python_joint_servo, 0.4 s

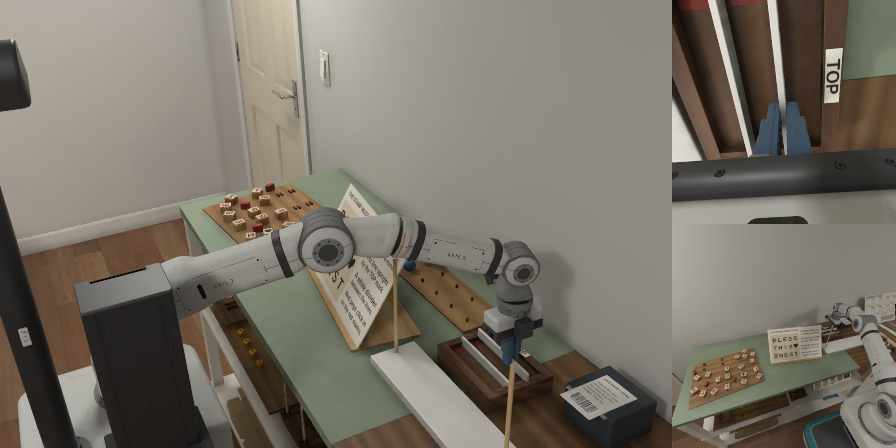R joints 109 68 42 0 70 -107, -181 -706 56, -1 0 -100, -3 -100 0, 5. Torso joints 546. Base. Camera -1092 55 978, 82 -35 -46, -42 -91 -5
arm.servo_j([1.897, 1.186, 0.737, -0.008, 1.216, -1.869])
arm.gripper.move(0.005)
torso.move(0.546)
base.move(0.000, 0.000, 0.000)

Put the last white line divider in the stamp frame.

arm.servo_j([1.897, 1.191, 0.743, -0.008, 1.204, -1.870])
arm.gripper.move(0.000)
